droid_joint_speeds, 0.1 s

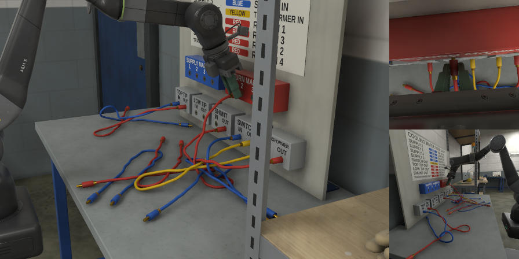R joints 6 34 63 3 57 -7, 702 -122 210, 44 0 -90, 0 -100 0, 13. Torso joints 366. Base. Camera 60 -1128 498, 44 84 -31, 89 -46 1

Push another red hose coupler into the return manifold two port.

[0.00, 0.00, 0.00, 0.00, 0.00, 0.00, 1.00, 0.000, 0.000, 0.000, 0.00]
